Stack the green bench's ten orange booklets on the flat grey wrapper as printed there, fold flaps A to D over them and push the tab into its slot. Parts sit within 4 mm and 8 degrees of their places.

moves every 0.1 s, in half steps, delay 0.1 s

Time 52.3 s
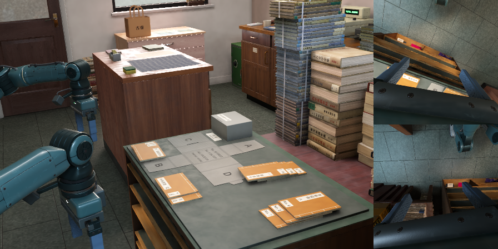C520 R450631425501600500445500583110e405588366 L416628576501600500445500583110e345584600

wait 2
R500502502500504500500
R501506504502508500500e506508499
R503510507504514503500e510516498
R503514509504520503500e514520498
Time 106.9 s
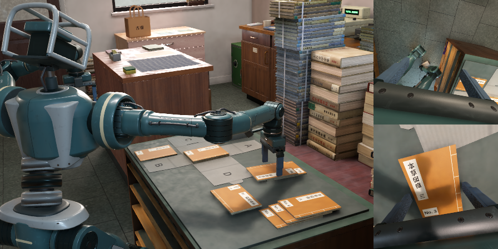C520 R572678601500600500475500597110e522615546 L386631675500600500593500536110e313594677

R500516500
R500514500
hold
hold
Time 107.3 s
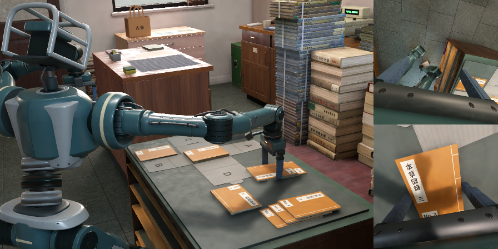C520 R572680601500600500475500597110e522616546 L386631675500600500593500536110e313594677

R500500500500500500492
hold
hold
hold
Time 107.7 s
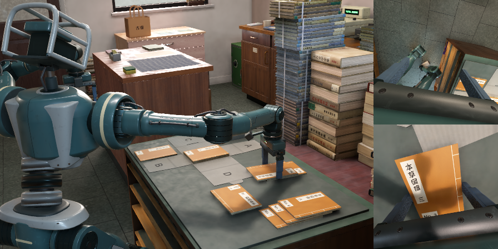C520 R572680601500600500475500597107e522616546 L386631675500600500593500536110e313594677

hold
hold
R500486500
R498474500500502500500
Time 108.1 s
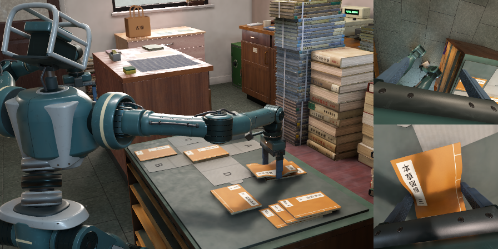C520 R572680601500600500475500597103e522616546 L386631675500600500593500536110e313594677

R490466502500518500500
R479468505500538500500
R469478507500556500500
R462492508500566500500
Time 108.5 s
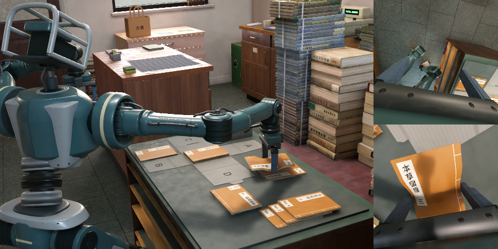C520 R568673602500600500500500600103e521614544 L386631675500600500593500536110e313594677

R462498508500570500500
R462500508500570500500
R462498508500570500500
R462498508500570500500
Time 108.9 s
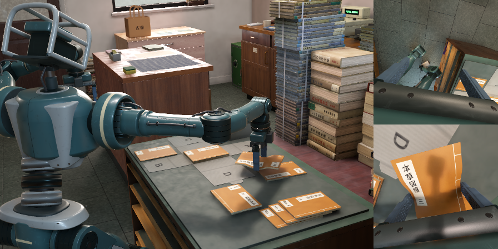C520 R560673604500600500549500587103e520613540 L386631675500600500593500536110e313594677

R460500508500570500500
R460500508500570500500
R462498508500570502500
R462498508500572502500
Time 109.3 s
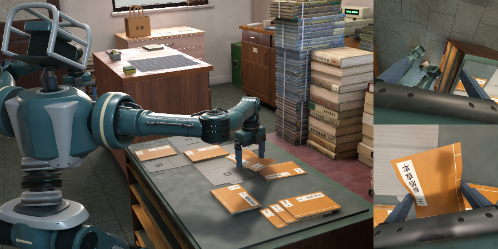C520 R552673605500600500586500551103e519612538 L386631675500600500593500536110e313594677

R462500508500572500500
R462500508500570500500
R462498508500570500500
R462498510500570500500
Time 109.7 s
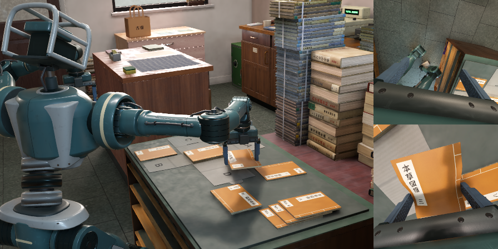C520 R544673607500600500600500501103e518611537 L386631675500600500593500536110e313594677

R460500510500570500500
R460500508500570500500
R463500506500570500500
R462498508500570502500
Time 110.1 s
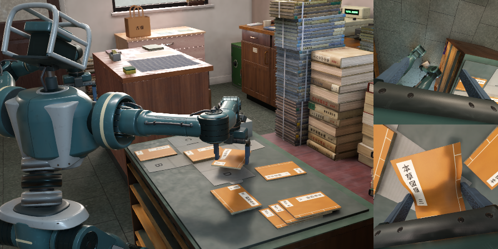C520 R535673609500600500587500451103e518611536 L386631675500600500593500536110e313594677

R462498508500570502500
R462500508500570500500
R464508509498566500500
R469514507500556500500
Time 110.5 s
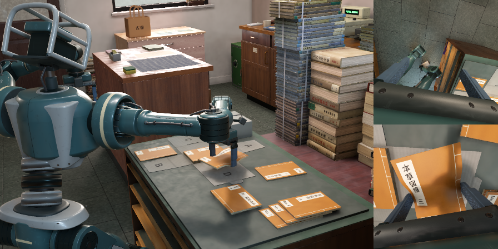C520 R527673611500600500552500415103e518611537 L386631675500600500593500536110e313594677

R481522505500536500500
R492524501500516500500
R498518500500506502500
hold
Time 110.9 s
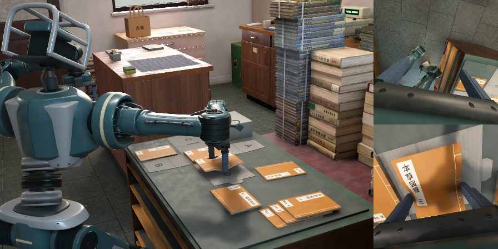C520 R525678611500600500537500407103e519611538 L386631675500600500593500536110e313594677

R500500500500500500500
hold
hold
R500506500
R500514500
